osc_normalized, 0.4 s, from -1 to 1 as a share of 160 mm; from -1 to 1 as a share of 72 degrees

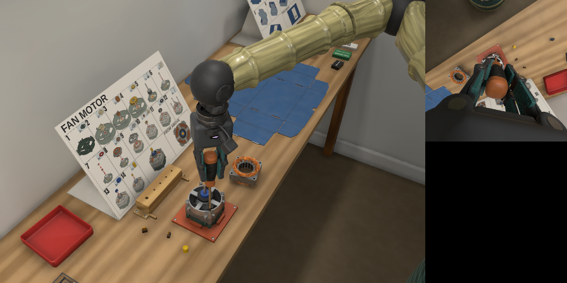R 605 -249 237, 2 0 -100, 73 68 2, 27. Camera 277 323 921, 36 -64 -68, -87 -50 0

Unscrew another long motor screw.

[0.000, -0.001, 0.001, -0.009, 0.000, 0.607, 0.99]
